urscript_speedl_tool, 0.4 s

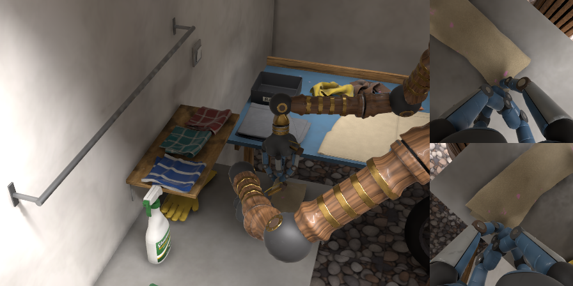R 222 1252 1492, 2 97 -25, -97 8 23, 0, tips 0 -5 174, -25 0 112, 0 15 179, 17 0 145. L 138 1260 1249, 25 95 18, 90 -15 -42, 0, tips 0 8 177, -26 0 110, -3 -11 178, 17 0 141. Base. Camera 2206, -1 59 81, 100 1 0

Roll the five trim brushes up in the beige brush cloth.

speedl(in_tool([0.000, 0.000, 0.000, 0.00, 0.00, 0.00]), a=5) # right
rq_move(245) # right
set_thumb([0.000, 0.000, 0.000]) # right
set_index([0.000, 0.000, 0.000]) # right
set_middle([0.000, 0.016, 0.000]) # right
set_ring([0.000, 0.000, 0.000]) # right
speedl(in_tool([0.000, 0.000, 0.000, 0.00, 0.00, 0.00]), a=5) # left
rq_move(255) # left
set_thumb([0.000, 0.000, 0.000]) # left
set_index([0.000, 0.000, 0.000]) # left
set_middle([0.000, 0.000, 0.000]) # left
set_ring([0.000, 0.000, 0.000]) # left
set_base([0.000, 0.000, 0.000])
